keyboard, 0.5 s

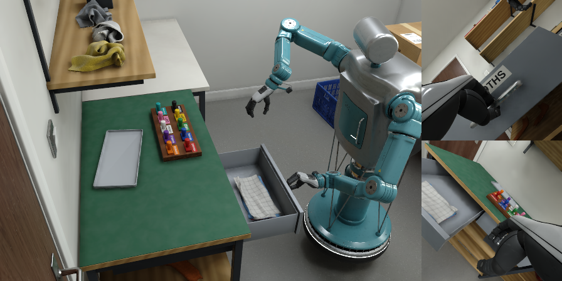R 235 1019 1541, 0 100 0, -95 0 -32, 50, tips 15 15 124, 21 79 126, 4 80 125. L 341 1214 1238, -82 54 -20, 52 84 13, 0, tips 15 -38 123, 20 -47 123, 4 -46 121. Base. Camera 1901, 1 61 79, 100 -1 0

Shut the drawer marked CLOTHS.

L> a39 s9 index 0 0 1 middle 1 1 -1
